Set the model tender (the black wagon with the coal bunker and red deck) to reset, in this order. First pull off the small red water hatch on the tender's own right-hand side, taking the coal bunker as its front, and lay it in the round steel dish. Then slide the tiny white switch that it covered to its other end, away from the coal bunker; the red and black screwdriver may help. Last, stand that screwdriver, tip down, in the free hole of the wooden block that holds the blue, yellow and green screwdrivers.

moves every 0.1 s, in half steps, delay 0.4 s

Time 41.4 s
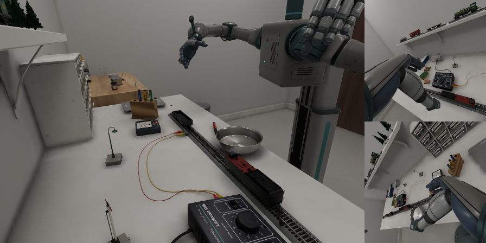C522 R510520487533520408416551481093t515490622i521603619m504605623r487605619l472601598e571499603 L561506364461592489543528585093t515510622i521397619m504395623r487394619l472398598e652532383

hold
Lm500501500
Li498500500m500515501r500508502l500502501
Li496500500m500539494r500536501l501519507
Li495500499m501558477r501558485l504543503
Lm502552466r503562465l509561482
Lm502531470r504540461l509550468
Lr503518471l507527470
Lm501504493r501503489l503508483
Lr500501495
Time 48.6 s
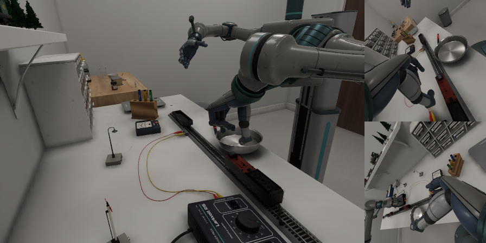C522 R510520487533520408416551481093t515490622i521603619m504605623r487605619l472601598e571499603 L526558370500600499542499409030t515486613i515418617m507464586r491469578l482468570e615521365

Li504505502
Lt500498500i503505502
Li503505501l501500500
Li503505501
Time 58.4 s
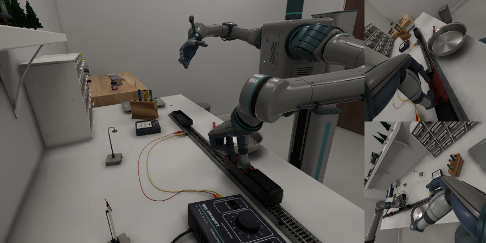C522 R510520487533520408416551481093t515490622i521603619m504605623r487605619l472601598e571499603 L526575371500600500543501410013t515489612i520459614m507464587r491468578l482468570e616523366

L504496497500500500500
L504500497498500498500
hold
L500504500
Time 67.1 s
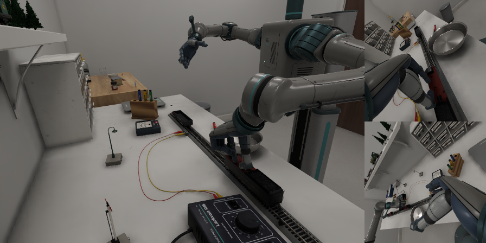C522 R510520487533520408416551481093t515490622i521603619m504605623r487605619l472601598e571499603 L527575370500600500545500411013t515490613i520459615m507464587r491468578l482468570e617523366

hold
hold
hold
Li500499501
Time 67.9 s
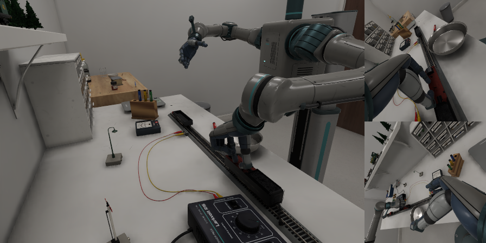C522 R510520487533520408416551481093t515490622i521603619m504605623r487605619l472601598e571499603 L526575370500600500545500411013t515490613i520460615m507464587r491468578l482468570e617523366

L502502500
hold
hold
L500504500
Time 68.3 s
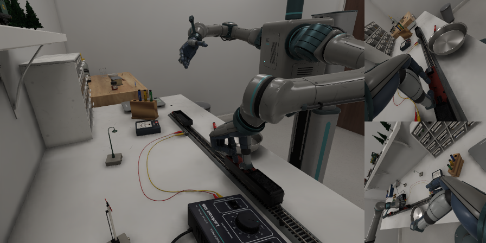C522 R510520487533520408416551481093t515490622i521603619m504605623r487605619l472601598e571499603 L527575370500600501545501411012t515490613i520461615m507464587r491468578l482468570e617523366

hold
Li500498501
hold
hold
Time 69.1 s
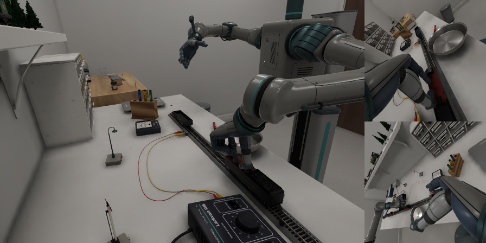C522 R510520487533520408416551481093t515490622i521603619m504605623r487605619l472601598e571499603 L527575370500600501545501411012t515490613i520461615m507464587r491468578l482468570e617523366

Li500498501
hold
hold
Lt502498501
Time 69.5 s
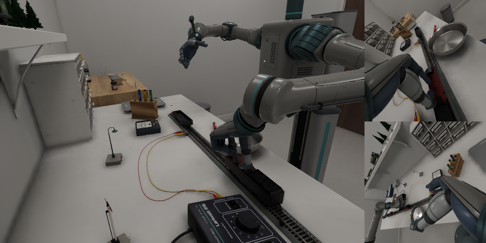C522 R510520487533520408416551481093t515490622i521603619m504605623r487605619l472601598e571499603 L527575370499600502545502411012t515490613i520461615m507464587r491468578l482468570e617524366

Lt501488501
Lt499487501
L500504500t499487500
Lt499487500
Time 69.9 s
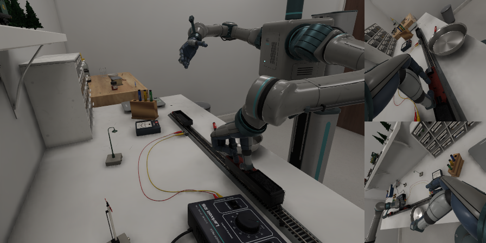C522 R510520487533520408416551481093t515490622i521603619m504605623r487605619l472601598e571499603 L527575370498600503545503411012t515490613i520461615m507464587r491468578l482468570e617524366

Lt500487499
Lt501491499i500505498
Lt502498499i500508496
Li500509496
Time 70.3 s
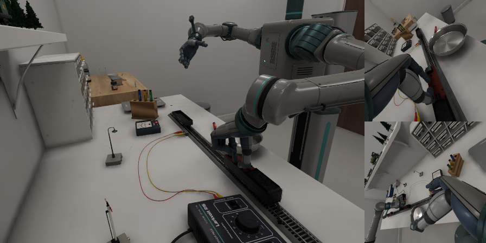C522 R510520487533520408416551481093t515490622i521603619m504605623r487605619l472601598e571499603 L527575370498600503545503411005t515480615i520456617m507464587r491468578l482468570e617524366

hold
hold
Lt499497499
Lt498499499
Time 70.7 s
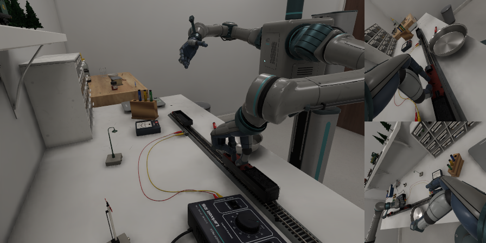C522 R510520487533520408416551481093t515490622i521603619m504605623r487605619l472601598e571499603 L527574370498600503545503411002t516475616i520453619m507464587r491468578l482468570e617524366

Lt497498499
L500508500500500498500t496498499i499507497
L500506500498500498500t496497499i499507497
L500504500
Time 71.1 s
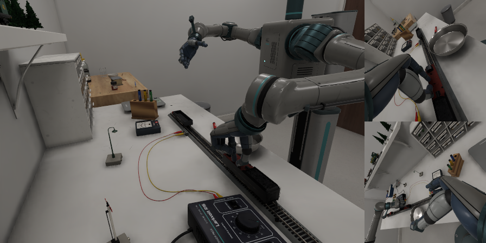C522 R510520487533520408416551481093t515490622i521603619m504605623r487605619l472601598e571499603 L527575370498600503545503411002t516476616i521453618m507464587r491468578l482468570e617524366

Li500506497
L500502500500500498500t497498499i500507497
L500500500
Lt501500500i500501500
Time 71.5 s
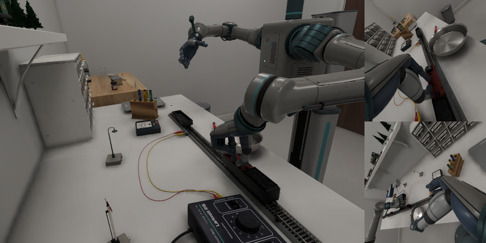C522 R510520487533520408416551481093t515490622i521603619m504605623r487605619l472601598e571499603 L527575370499600501546502411002t515476616i520454618m507464587r491468578l482468570e617524366

L500496500t502500500
Lt503500500
hold
hold
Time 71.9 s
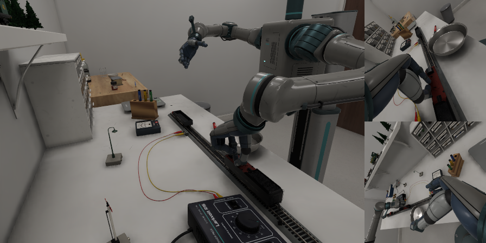C522 R510520487533520408416551481093t515490622i521603619m504605623r487605619l472601598e571499603 L527575370500600501546501411000t512474615i520460615m507464587r491468578l482468570e617523366

hold
Lt502500500
Lt502499500
L502500502
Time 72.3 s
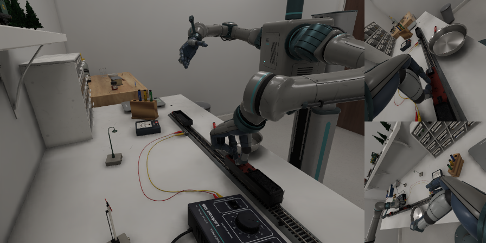C522 R510520487533520408416551481093t515490622i521603619m504605623r487605619l472601598e571499603 L527574370500600501546501411000t514474615i520460616m507464587r491468578l482468570e617523366

L504500501
hold
L502502500t501499500
L500504500
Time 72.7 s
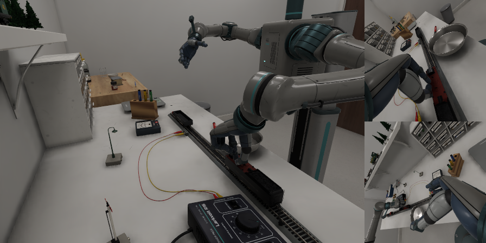C522 R510520487533520408416551481093t515490622i521603619m504605623r487605619l472601598e571499603 L527574370500600501546501411000t515474615i520460616m507464587r491468578l482468570e617524366

hold
L500502502t500499499
L502504502
Lt500499500
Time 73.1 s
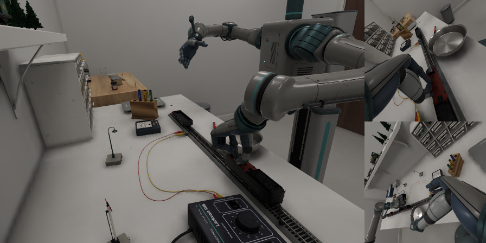C522 R510520487533520408416551481093t515490622i521603619m504605623r487605619l472601598e571499603 L527574370500600501546501411000t516473615i520459616m507464587r491468578l482468570e618524366

L500504500
Lt501499500i500501499
Lt502499500
Li500502499
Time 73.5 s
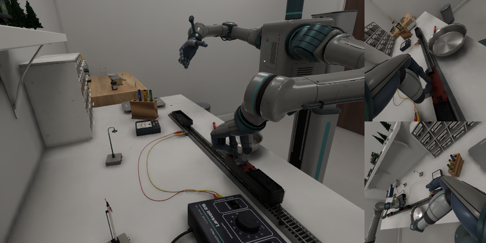C522 R510520487533520408416551481093t515490622i521603619m504605623r487605619l472601598e571499603 L527575370500600501546501411000t515472615i520459616m507464587r491468578l482468570e618524366

Lt503500500
Lt504500500
hold
L502502500t505499500i499502499
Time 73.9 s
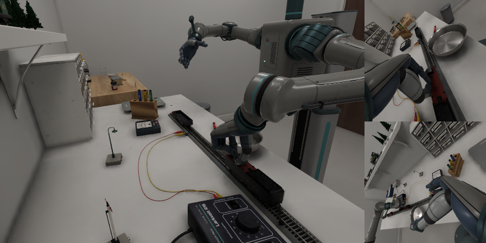C522 R510520487533520408416551481093t515490622i521603619m504605623r487605619l472601598e571499603 L527575370500600501546501411000t514471615i521460615m507464587r491468578l482468570e617524366

L500498500
L500494500t503499500
L500486498t500498500
L500482500t498498499
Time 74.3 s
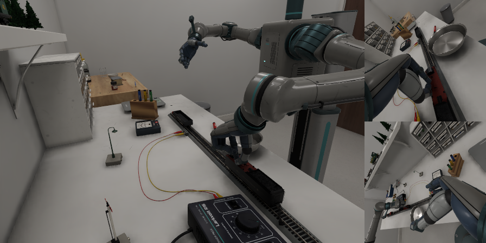C522 R510520487533520408416551481093t515490622i521603619m504605623r487605619l472601598e571499603 L527575370500600501546501411000t515472615i521460615m507464587r491468578l482468570e618524366

hold
hold
hold
L500486498t501503497i502492502
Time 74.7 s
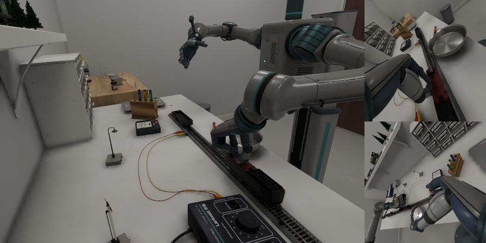C522 R510520487533520408416551481093t515490622i521603619m504605623r487605619l472601598e571499603 L527573370500600501546501411000t516472615i520460615m507464587r491468578l482468570e618524366

L500474500t502518499i501472503
L500472502t500517499i496459498
L500478500
L500486500t500505499i495480495
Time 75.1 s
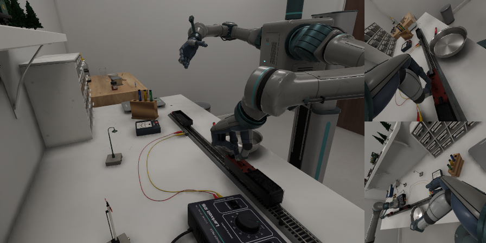C522 R510520487533520408416551481093t515490622i521603619m504605623r487605619l472601598e571499603 L527572370500600501546501411000t515471615i520460615m507464587r491468578l482468570e618524366

L498492500t500502499i497492497
Lt499501499i498496499
hold
Lt498500500
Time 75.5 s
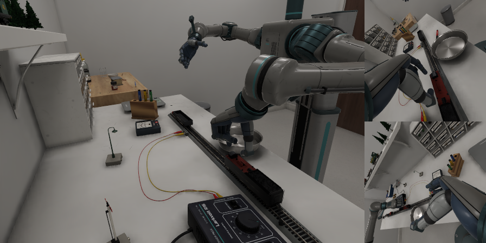C522 R510520487533520408416551481093t515490622i521603619m504605623r487605619l472601598e571499603 L527566370500600501546501411030t516488613i518421615m507464587r491468578l482468570e618523366

Lt500501500
hold
Lt501500500
hold
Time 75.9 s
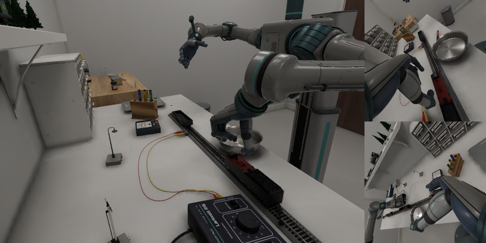C522 R510520487533520408416551481093t515490622i521603619m504605623r487605619l472601598e571499603 L527565370500600501546501411034t515489612i515416613m507464587r491468578l482468570e617523366

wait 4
Lt500501500
Lt501504504i500494504
Lt503511507i500487506
Lt500515508i500484504
Lt499516506i501487502
hold
Lt500506501
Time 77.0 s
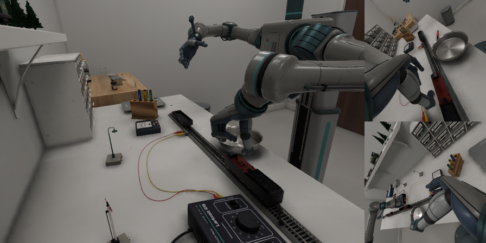C522 R510520487533520408416551481093t515490622i521603619m504605623r487605619l472601598e571499603 L527566370500600501546501411039t515492615i515412616m507464587r491468578l482468570e617523366

Lt500502500
hold
L496500499t499488500i499511503
L487502496t500488500
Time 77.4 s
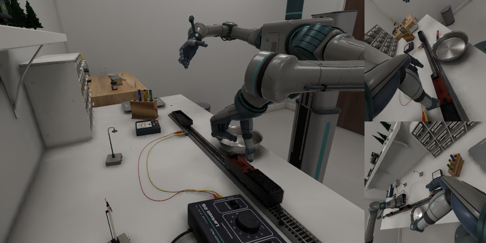C522 R510520487533520408416551481093t515490622i521603619m504605623r487605619l472601598e571499603 L527566370500600501546501411064t515509622i516397619m507464587r491468578l482468570e617523366

L481502495t500489500i500511503
L479502494t500489500i500511502
L479504494t500489500i500511502
L477504496t500490500i500512501
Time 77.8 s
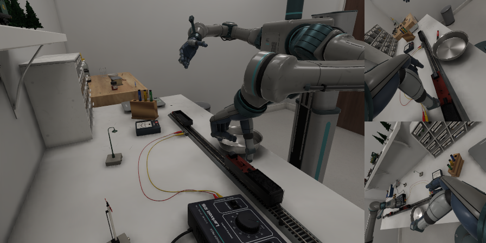C522 R510520487533520408416551481093t515490622i521603619m504605623r487605619l472601598e571499603 L526566370500600501546501411052t515501622i515404621m507464587r491468578l482468570e616522366

L477504496t500493499i500512500
L479502494t500495500i500510500
L479502494t500496500i500509500
L481504497t500495500i500504500
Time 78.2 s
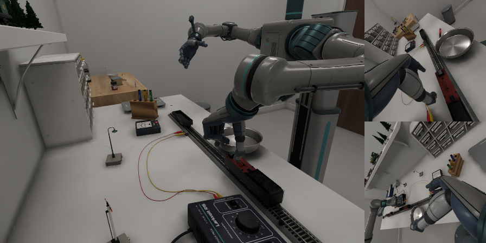C522 R510520487533520408416551481093t515490622i521603619m504605623r487605619l472601598e571499603 L521566369500600501546501411034t515489622i515417623m507464587r491468578l482468570e611519365

L487502498t500493500i500503500
Lt500492500
Lt500497499i500509499m500500499r500501498
Lt500497500i500501500r500500499
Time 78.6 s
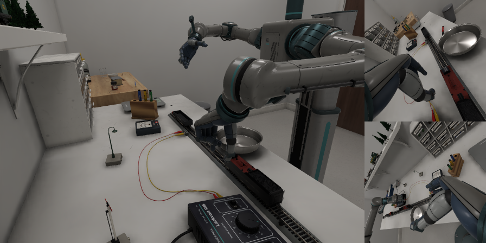C522 R510520487533520408416551481093t515490622i521603619m504605623r487605619l472601598e571499603 L517567368500600501546501411022t515483622i515429623m507464587r491468578l482468570e606516365

Lt501492498i501508499
Lt501483496i502514497m500502496r500501496l501501497
Lt500499500i500496500m500500501r500501500l500500501
Lt499505501r500500501
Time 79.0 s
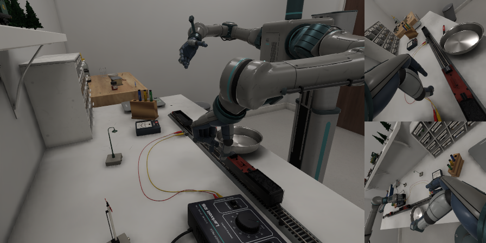C522 R510520487533520408416551481093t515490622i521603619m504605623r487605619l472601598e571499603 L516567367500600501546501411013t515477622i515434623m507464586r491469578l482468570e606516365

Li498488502
hold
Lr500500499
Lr500500499
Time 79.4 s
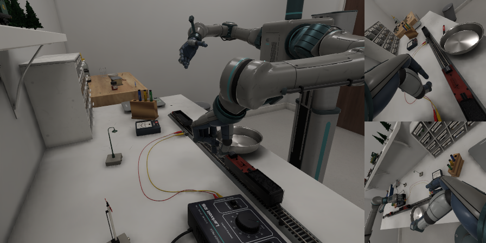C522 R510520487533520408416551481093t515490622i521603619m504605623r487605619l472601598e571499603 L516567367500600501546501411006t515471621i516434622m507464586r491469578l482468570e606516365

hold
hold
hold
hold
hold
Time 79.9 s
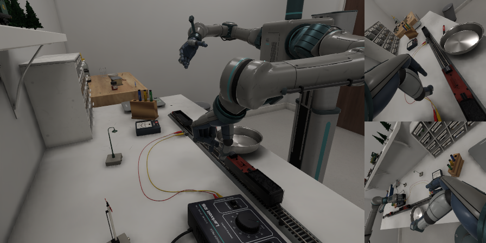C522 R510520487533520408416551481093t515490622i521603619m504605623r487605619l472601598e571499603 L516567367500600501546501411013t515475622i515430623m507464587r491469578l482468570e606516365

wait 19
L514502500500504500500t501498500i501506499
L528504497500508500500t501492498i502512498m500501498r500501497l501500499
L536504496500510500500t501498500i501505500m500500499r500500499l500499500
L536502496500510500500t501491497i501510498m500501497r500501497l501500498
L536502496500510500500t502483494i503517495m500502496r500501496l501501497
L536504496500510500500t502478492i504522493m500502496l502501496
L530506497500510500500t499502502i499494502m500499502r500500501l500499502
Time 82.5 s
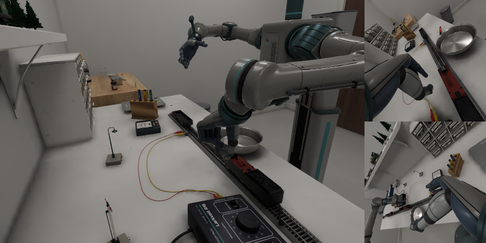C522 R510520487533520408416551481093t515490622i521603619m504605623r487605619l472601598e571499603 L521568367500600501541501409004t516470621i516439622m507464586r492469577l482468570e609518365

L524508498500508500500t498512505i496483504m500498504r500499503l500499502
L514512500
L504512499t499508502i497491501l500499502
L500508500
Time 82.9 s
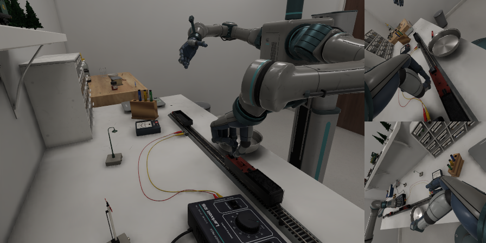C522 R510520487533520408416551481093t515490622i521603619m504605623r487605619l472601598e571499604 L528568366499600501534501406000t517460618i520448620m507466583r492470575l483469566e615522366

hold
Ll500500501
hold
hold
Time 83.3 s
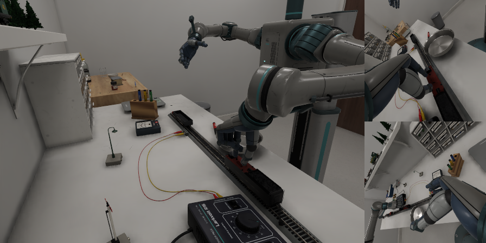C522 R510520487533520408416551481093t515490622i521603619m504605623r487605619l472601598e571499603 L530571366499600501533501406008t515471622i515433623m507464587r492469578l482468569e616522366

hold
L498504500
L498506500
L500506500
L500506500
L500506500
hold
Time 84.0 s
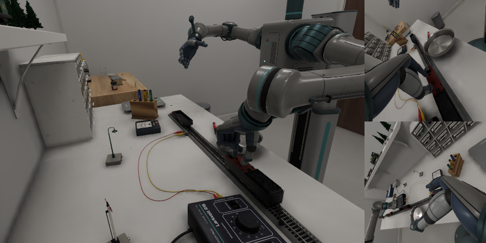C522 R510520487533520408416551481093t515490622i521603619m504605623r487605619l472601598e571499603 L530571366499600501533501406008t515472622i515433623m507464587r492469578l482468570e616522366

L500502500
L500502500
L500504500
hold
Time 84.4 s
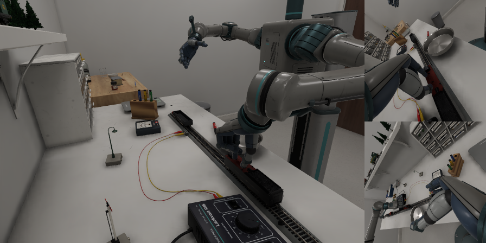C522 R510520487533520408416551481093t515490622i521603619m504605623r487605619l472601598e571499603 L530572366499600501533501406008t515472622i515433623m507464587r492469578l482468570e616522366

L500502500
L500500500
hold
hold
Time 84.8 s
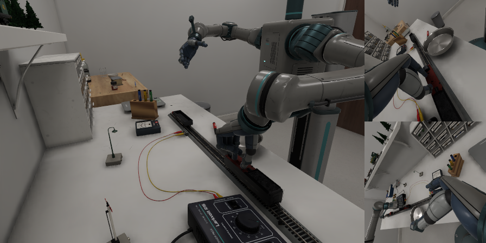C522 R510520487533520408416551481093t515490622i521603619m504605623r487605619l472601598e571499603 L530573366499600501533501406008t515472622i515433623m507464587r492469578l482468570e616522366

hold
hold
hold
L500500502498500498500
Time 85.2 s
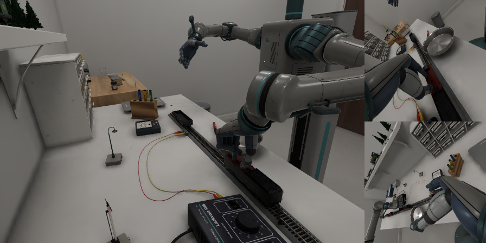C522 R510520487533520408416551481093t515490622i521603619m504605623r487605619l472601598e571499603 L530573366499600501533501406008t515472622i515433623m507464587r492469578l482468570e616522366

L501500504496502499500
L501500504496502499500
L501500504496500499500
L500500502496500499500
hold
L500502500
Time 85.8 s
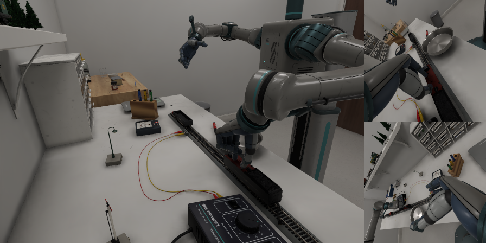C522 R510520487533520408416551481093t515490622i521603619m504605623r487605619l472601598e571499603 L530573367500600499532499405008t515472622i515433623m507464587r492469578l482468570e616522366

hold
hold
Lt500499500i500499500
Lt501494499i501504500m500500498r500501498l501500499
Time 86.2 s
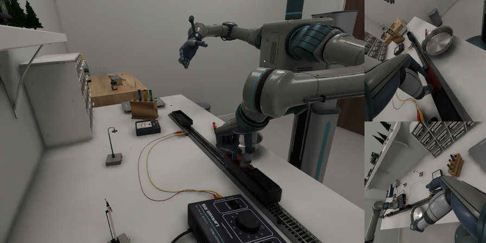C522 R510520487533520408416551481093t515490622i521603619m504605623r487605619l472601598e571499603 L530573367501600496532496405008t515472622i515433623m507464587r492469578l482468570e616522366

Lm500502496r500501496l501501496
Li501504499m500502496
Lt499504501i499498500m500499502r500500501l500500502
Lt499505501i499496500l500499502
Li499495501m500499503
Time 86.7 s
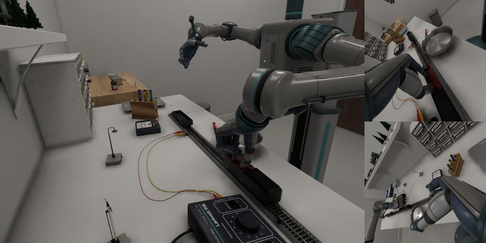C522 R510520487533520408416551481093t515490622i521603619m504605623r487605619l472601598e571499603 L530573367501600497532496405003t515468621i516435623m507464585r492469577l482468569e616522366

Lm500500501l500499502
L500498500t500502500
L498490500t500502500
L492482499t500501500
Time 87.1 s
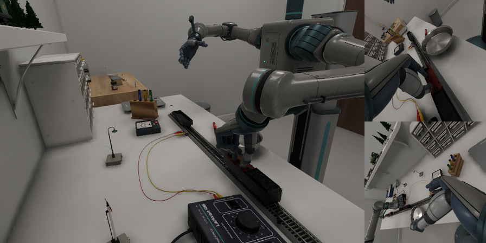C522 R510520487533520408416551481093t515490622i521603619m504605623r487605619l472601598e571499603 L530573367501600497532496405006t515470622i515434622m507464586r492469577l482468569e616522366

L477480496i500501500
L462482492
L454488492
L456494493i500501500
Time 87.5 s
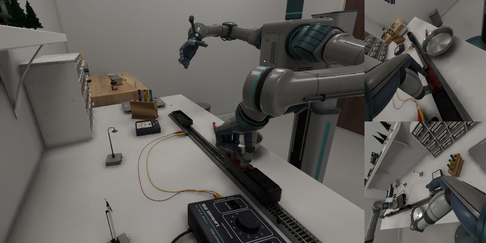C522 R510520487533520408416551481093t515490622i521603619m504605623r487605619l472601598e571499603 L529571367501600497532496405009t515472622i515431623m507464587r492469578l482467570e615522366

L464496494
L475498496
L486498498
L496500499
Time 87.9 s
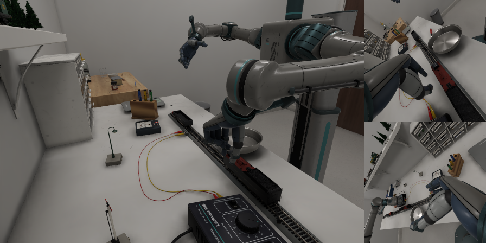C522 R510520487533520408416551482093t515490622i521603619m504605623r487605619l472601598e571499603 L520568365501600497532497405009t515472622i515432623m507464587r492469578l482467570e606516365

hold
hold
hold
Lt500501500i500498500
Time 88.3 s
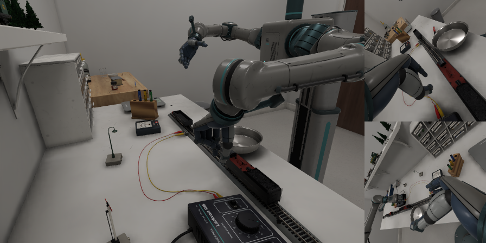C522 R510520487533520408416551481093t515490622i521603619m504605623r487605619l472601598e571499603 L517568365501600497532496405009t515472622i515433623m507464587r492469578l482467570e602513365

Lt500509502i499489500
Lt500522503i500476499
Lt500530501i500469496
Lt501529498i501474495
hold
Lt500510498
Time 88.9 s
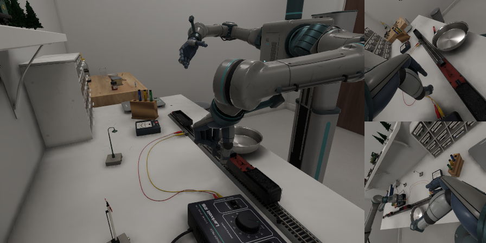C522 R510520487533520408416551481093t515490622i521603619m504605623r487605619l472601598e571499603 L517568364501600497532496405016t515477623i515427623m507464587r492469578l482467570e602513365

hold
hold
hold
hold
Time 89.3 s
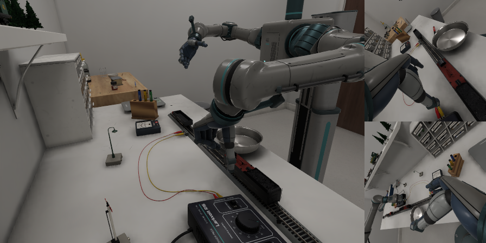C522 R510520487533520408416551481093t515490622i521603619m504605623r487605619l472601598e571499603 L517568364501600497532496405062t515508622i515398619m507464587r492469578l482467570e602513365

hold
L494478515t500491500i499509501
L489458532500502500500t500488500i500521493
L490452548498510502500t500488500i501523487
L496458558495520505500t500491498i502517486
L502472559491528510500t500490491i502511492
L507490554491532510500t500489486i501510497
